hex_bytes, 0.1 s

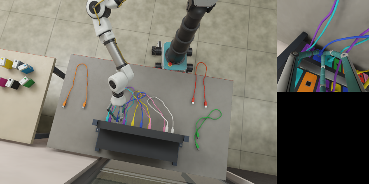R -122 1133 59, -5 79 -62, 99 -5 -13, 7, tips 0 -21 198, 6 1 198, -3 2 196. Base. Camera 1218, 0 98 20, 100 0 0

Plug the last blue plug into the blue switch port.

7FC80080B800800800F4F800800800800800800800800800800800800
